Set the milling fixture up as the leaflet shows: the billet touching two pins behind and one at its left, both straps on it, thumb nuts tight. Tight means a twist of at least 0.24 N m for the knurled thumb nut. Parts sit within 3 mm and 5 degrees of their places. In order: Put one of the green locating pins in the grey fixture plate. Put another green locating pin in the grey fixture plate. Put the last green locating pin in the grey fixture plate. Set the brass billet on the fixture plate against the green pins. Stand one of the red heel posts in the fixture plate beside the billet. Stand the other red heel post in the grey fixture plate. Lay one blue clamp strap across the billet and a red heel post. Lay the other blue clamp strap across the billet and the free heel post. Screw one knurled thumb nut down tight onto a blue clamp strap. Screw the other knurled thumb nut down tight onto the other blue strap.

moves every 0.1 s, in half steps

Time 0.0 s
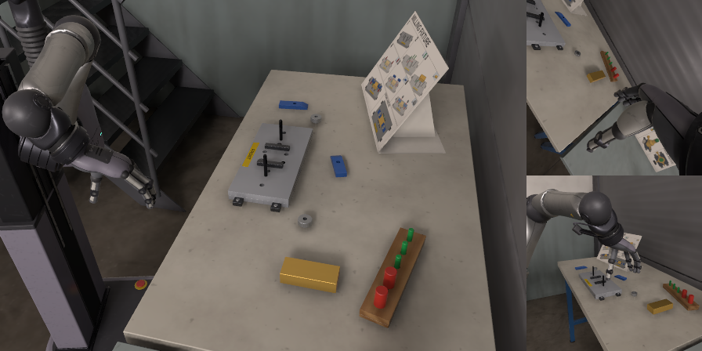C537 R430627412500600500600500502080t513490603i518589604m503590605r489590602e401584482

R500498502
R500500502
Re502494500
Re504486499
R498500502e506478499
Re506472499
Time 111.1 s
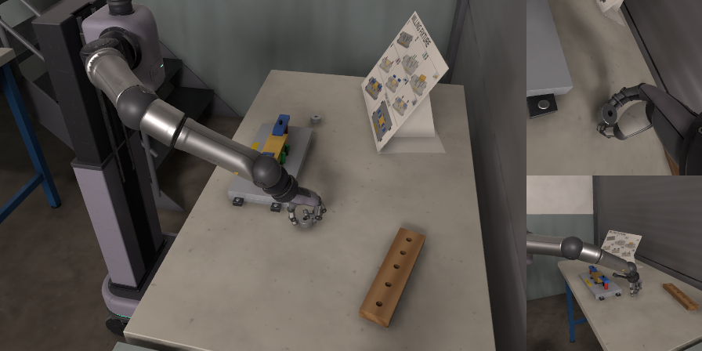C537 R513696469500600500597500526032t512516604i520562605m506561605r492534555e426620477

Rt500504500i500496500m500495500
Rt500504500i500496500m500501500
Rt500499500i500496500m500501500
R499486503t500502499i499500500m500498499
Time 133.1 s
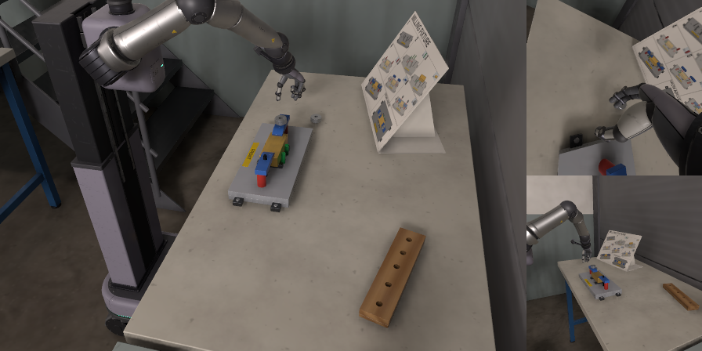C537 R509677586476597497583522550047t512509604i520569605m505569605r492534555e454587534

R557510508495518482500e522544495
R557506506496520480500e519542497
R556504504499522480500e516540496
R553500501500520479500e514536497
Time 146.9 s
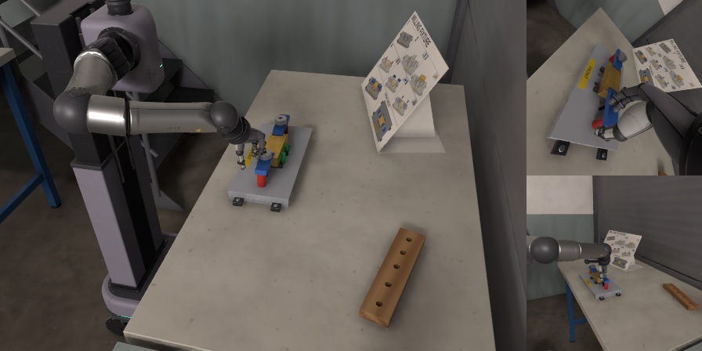C537 R480674503501600501559499581040t512509605i520565605m504559603r492534556e398615468

R503506544i500505501m502513503e509504500
R520506533i500504500m503515503
R531506520i500502500m502517503
R543506504m500515502
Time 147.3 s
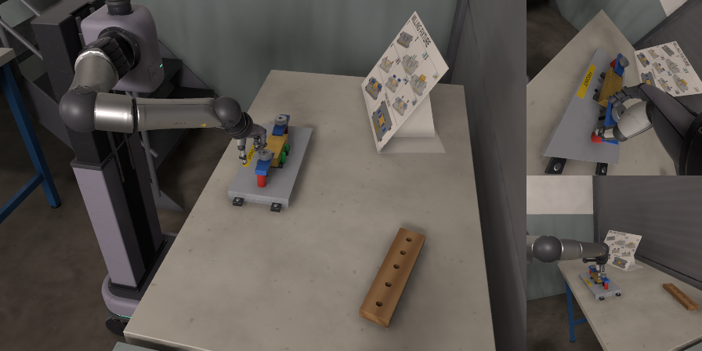C537 R482674508500600500558499582048t512509605i520569605m508572606r492534556e401616469

R547502491m500509501
R535500488m499503500
Rm498499500
Rm498493499
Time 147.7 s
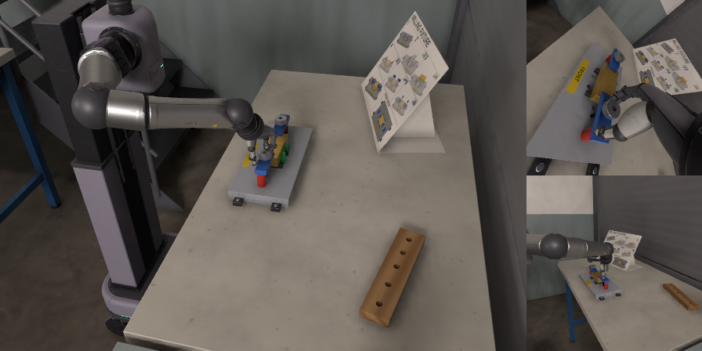C537 R488675507500600501558500582053t512509605i521572605m507577606r492534556e406615470

Ri498497500m498492499
hold
Ri498496500m500494499
Ri498495500m500494499
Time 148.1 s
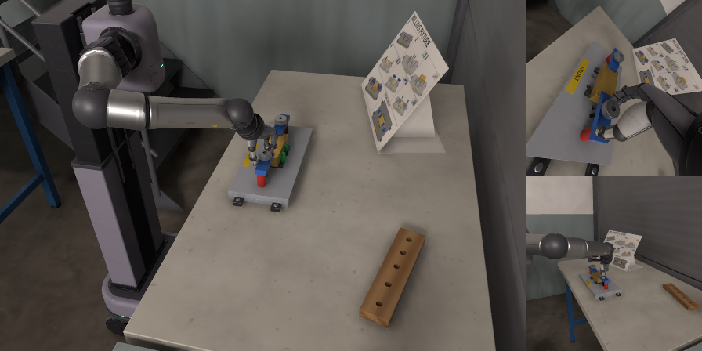C537 R488675507500600500558500582051t512509605i521572605m505573605r492534556e406614470

Rm500493499
R507498492i498495500m500493499
R518500479i498494500m500492499
R520500469
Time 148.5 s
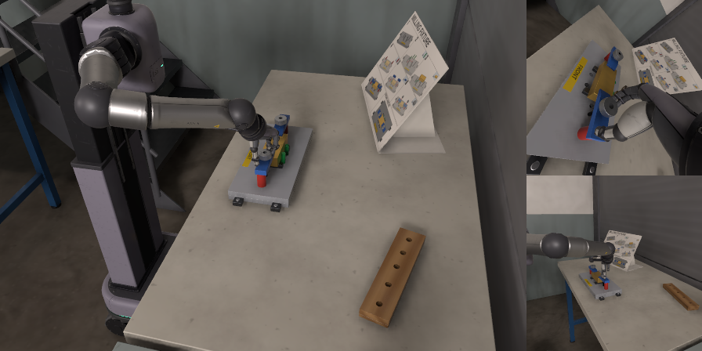C537 R490675505500600500558500582049t512509605i520573605m505568605r492534556e408614470

R514500463i498492500m500494500
R500500466i498490500m500500501
R489500470i499489500m500503501
R478500480m500504500
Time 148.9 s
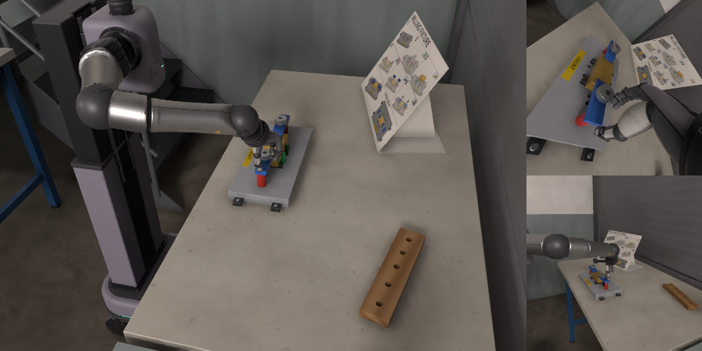C537 R491675499500600501558499581046t512509605i517568606m505567605r492534556e408615470

R471500488i501492499
R462498502
R456500515i501499500
R453500527i502503500
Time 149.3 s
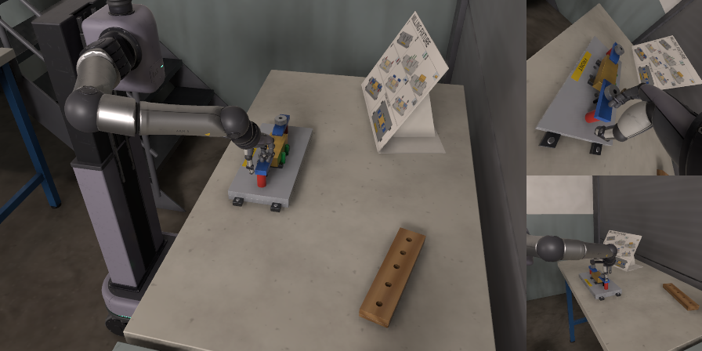C537 R485675498501600500559499581042t512509605i518561605m504568605r492534556e403615469

R456500537i502506501
R465500546i503507501m501503501
R474504550i502506501m503507502
R482506543i501503500m503512503
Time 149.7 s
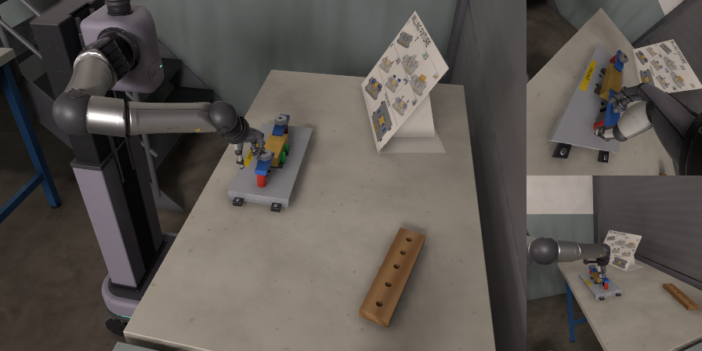C537 R480674504501600501559499581041t512509605i520568606m504559603r492534556e398616468

R486506533m503516503
R491508525m503516503
R502506526m501509501
R515502528m499499499
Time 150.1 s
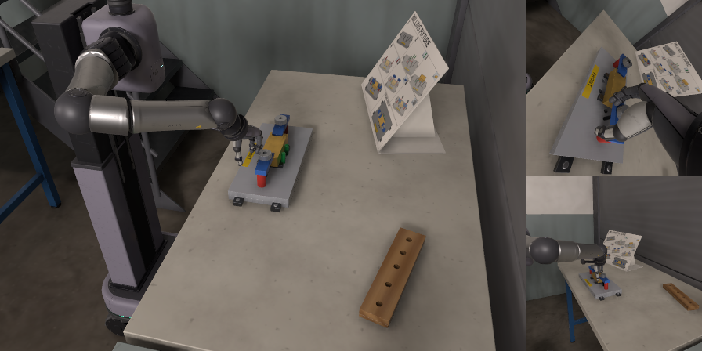C537 R479676509500600500558499581050t512509605i520569605m507575606r492534556e397616468

R529500525m498495499
R546500514
R563502499500498500500t500501500i499499500m500499500
R559502491t500505500i499495500m500495500
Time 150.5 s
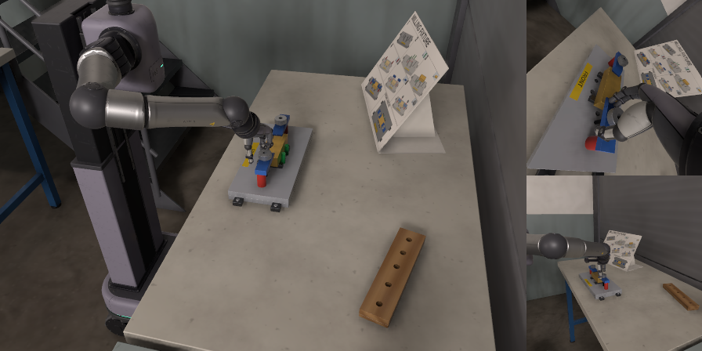C537 R487676510500600500558500582047t512510605i520568605m505570605r492534556e406614470

R537502494m500495500
Ri500495500m500495500
R501498502499502498500t500504500i500495500m500495500
Rt500504500i500495500m500495500
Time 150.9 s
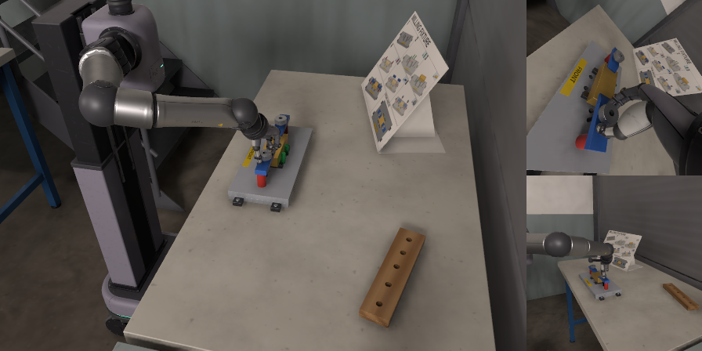C537 R490676509500600500558499582035t513515605i520562605m505564605r492534556e410614471

Rt500504500i500495500m500495500
Rt500504500i500495500m500495500
Rt500504500i501500500m500494500
Rt500499500i500501500m500494500
Rt501508499i499494499m500496499
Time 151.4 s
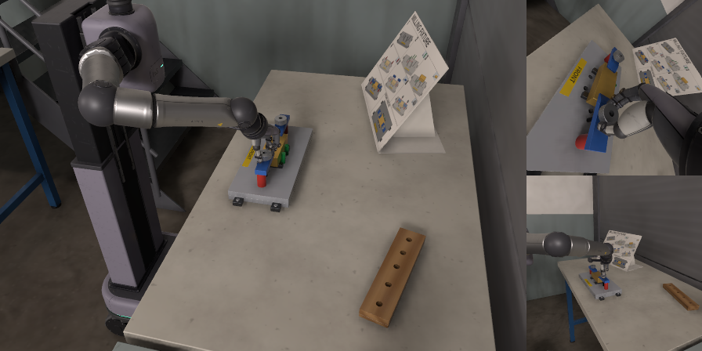C537 R490676510501600500558499581029t513517605i520560606m505559606r492534556e410613470

R498500501t502520494i499488497m500491496r500500498
Rt503528491i498485496m499488494
Rt502525492r500500497
Rt502525492i498486496m500487495
Rr500500498
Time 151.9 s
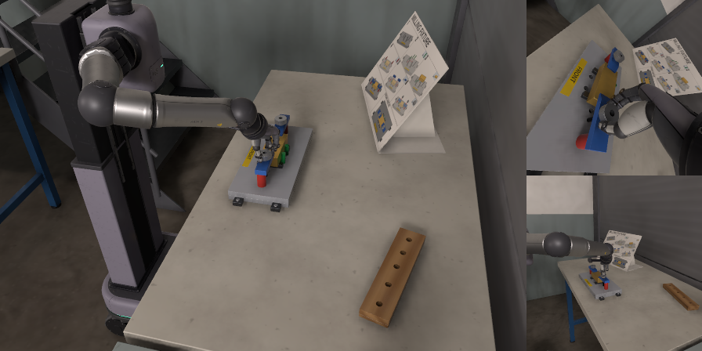C537 R490676509501600500558499582026t512520604i520558605m505558605r492534552e409614470

Rr500500498
hold
R498498501500504500500r500500498
R498500501500526500500e486506496
R498500501498548501500r500500498
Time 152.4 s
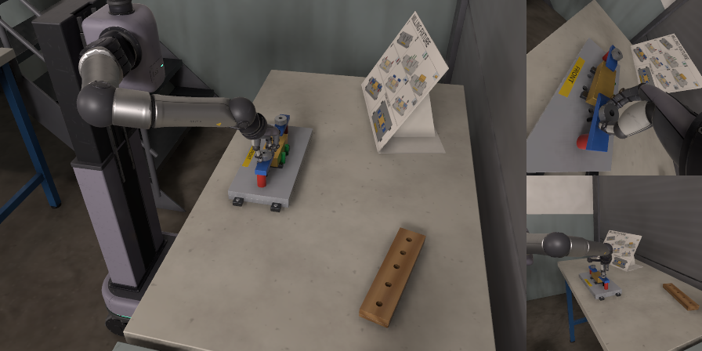C537 R490676509500600500564500577026t512520604i521558605m506558605r492534550e409614470

R498500501500564500500t503528490i497484495m499486494r500501498
R498500501500568500500t504531488i497482495m499484494
R498500501500570500500t506534486i497481494m499482493
R500500500500568500500r500501499
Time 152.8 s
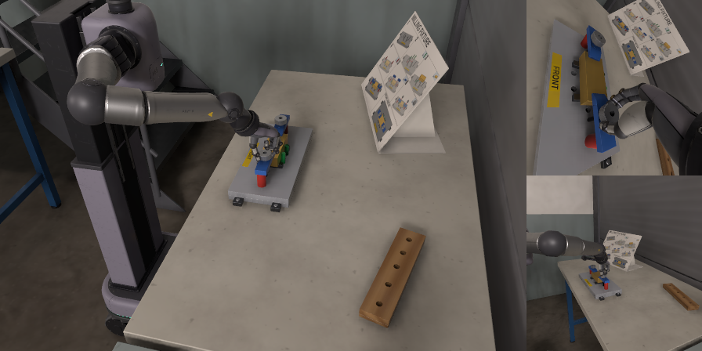C537 R490676510500600500589500546025t511520604i521558606m506558605r492535548e405612469

R500498500500564500500m499482492
R500498500499558498500
R500498500499552498500
R500498500499550498500
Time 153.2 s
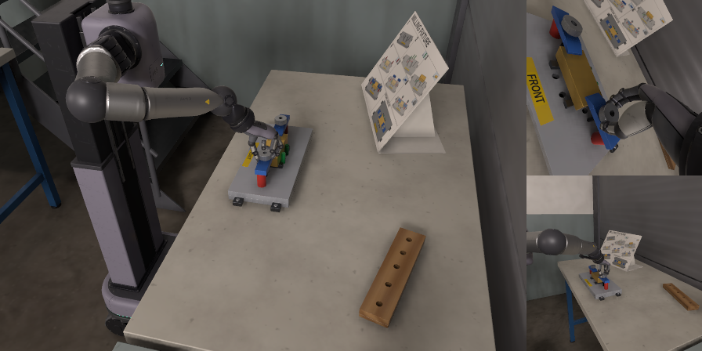C537 R490676510500600500599500514025t509520604i522558606m506558605r492536547e404611470

R500500500500550500500t509534485r500501499
R500500500500550500500
R500498500500550500500
R500498500500550500500t512534485i496481493
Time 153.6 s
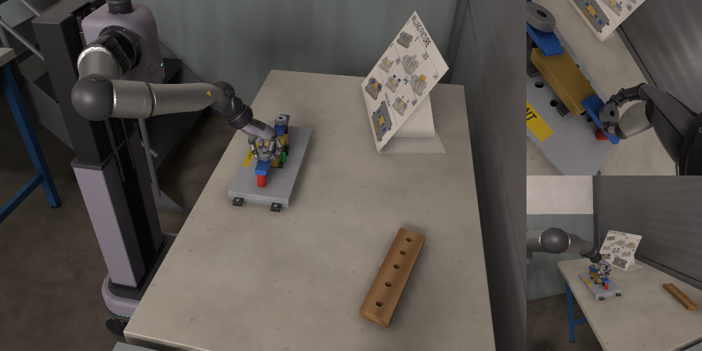C537 R490676510500600500599500486025t508520604i522557606m507558605r492536547e407610470

R500498500500550500500
R500498500500548500500e529502507
R500498500500538500500t514534485
R499498498500530500500
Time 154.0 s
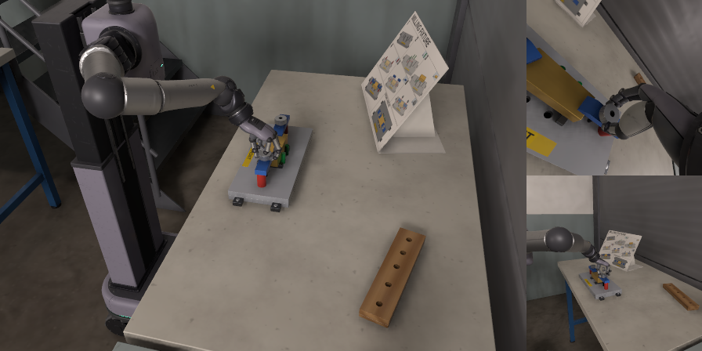C537 R490676510501600500593499462024t506520604i521556605m507558605r492537547e412610471

R497498499498522501500t517535485m497481492
R497498499498520501500
R498498501498518501500
R500498504502496499500t517535484m500484493
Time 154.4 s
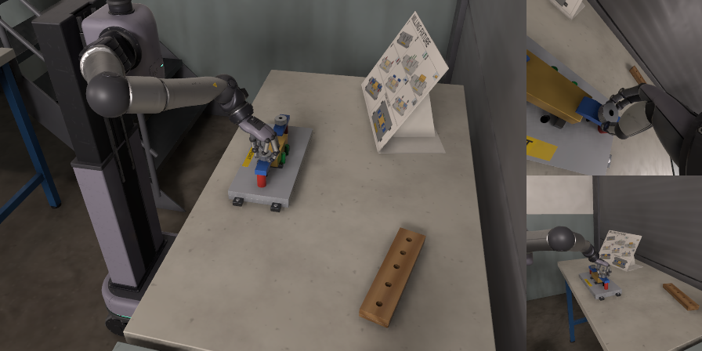C537 R490676509501600499588499453023t508520604i522557605m503555605r492537547e414609472

hold
hold
R500498504500498500500
Rt516535484i496480493
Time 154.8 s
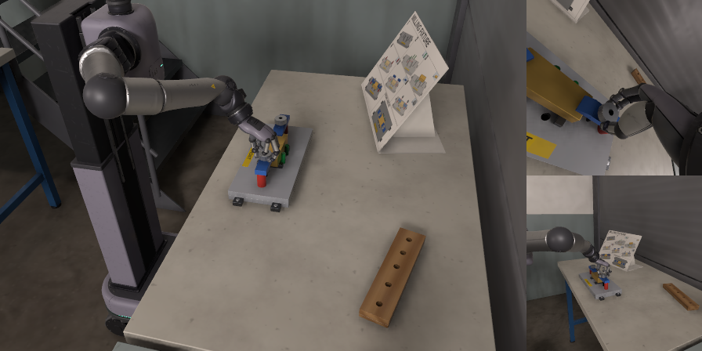C537 R490676509501600500591499458023t509520604i522557605m504556605r492537547e413610472

R501500506t510521494i497488497m500492497
Rt501502500i500499500m500499500
Rt500499500i500501500m500501500
Rt501498500i500503500m500502500
R500490504t502497500i500504500m500503500
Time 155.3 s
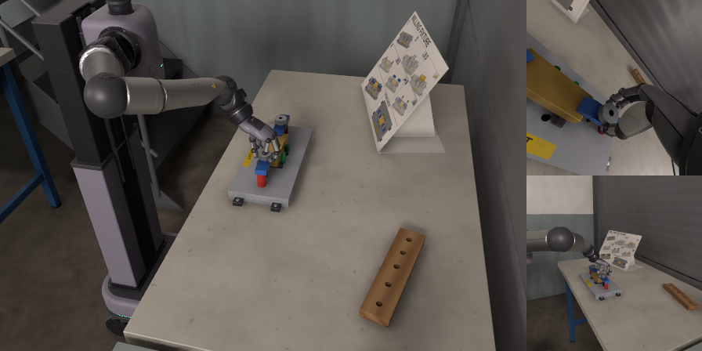C537 R490676509501600500590499457028t507518604i522559606m504558605r492537547e413610472

R500470504499500503500t503493500i499507500m500507500r500499502
R499440503t503493500i499507500m501509500r500499504
R496410500t503487500i499513500m501515500r500498505
R485388492498498501500t502483500i499519500m501520500r500498505
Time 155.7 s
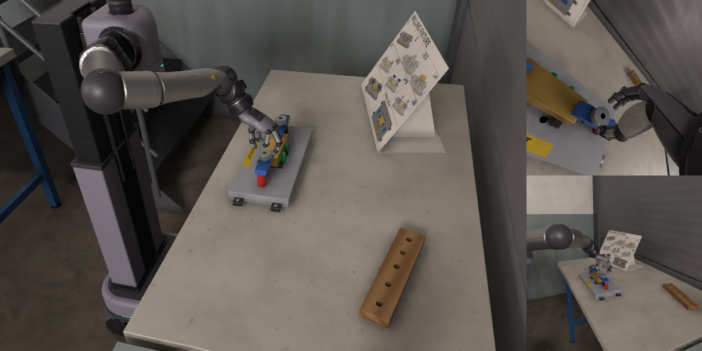C537 R490668509500600500590500457045t511510604i521568606m504568605r492535550e411607472

R471376484500494500500t502480499i499519499m501522500r500499504
R456378473500492500500t501485499r500500503
R441392461500490500500i499507498r500500502
R435414458501490502500r500500502
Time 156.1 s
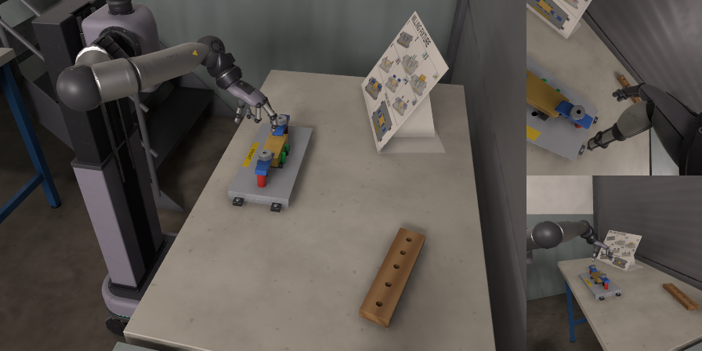C537 R484648505500600500592499461080t513491604i520587605m505589606r492534554e400605470

R436442460501490502500
R445466466499490503500i500501500
R459484474498492501500
R473492483
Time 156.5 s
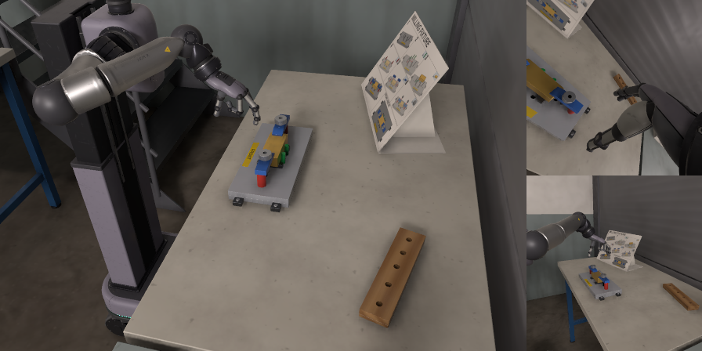C537 R474640498500600500594500466080t513490603i520590604m505590606r492534556e388612469

hold
R495498498
hold
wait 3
R501500502
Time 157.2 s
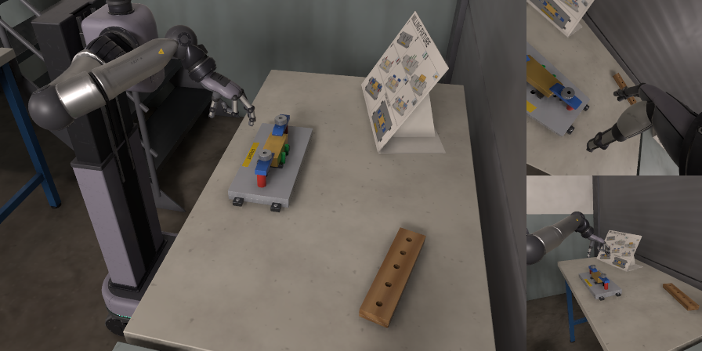C537 R472640497500600500594500467080t513490603i520589604m505590606r492534556e386614469

R503500501
hold
hold
hold
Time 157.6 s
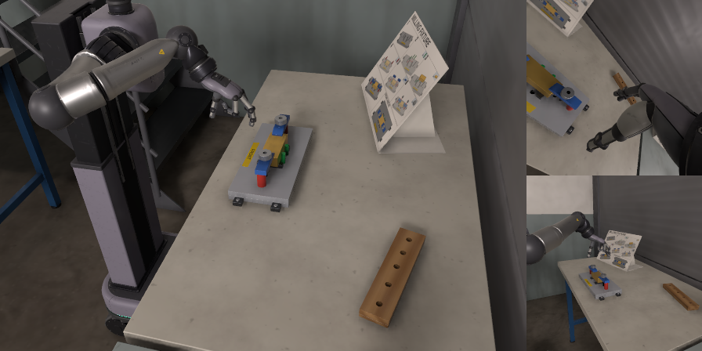C537 R472640496500600500594500467080t513490603i520589604m505590606r492534556e386614469

hold
hold
hold
hold
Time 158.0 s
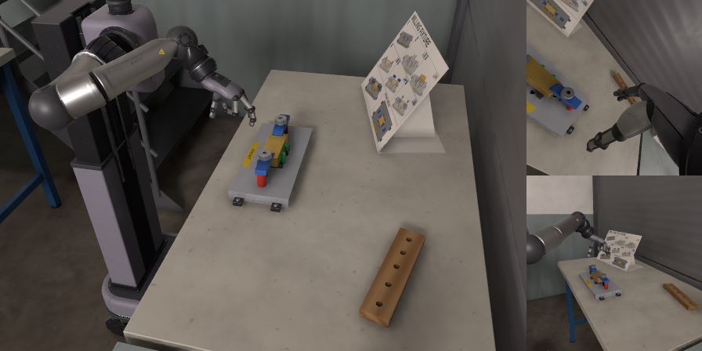C537 R472640496500600500594500467080t513490603i520589604m505590606r492534556e386614469

hold
hold
hold
hold
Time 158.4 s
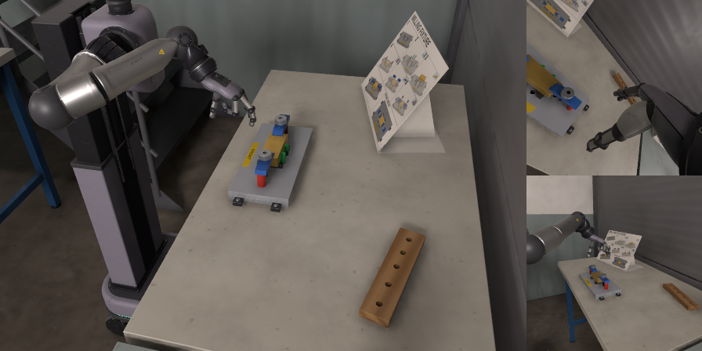C537 R472640496500600500594500467080t513490603i520589604m505590606r492534556e386614469

done
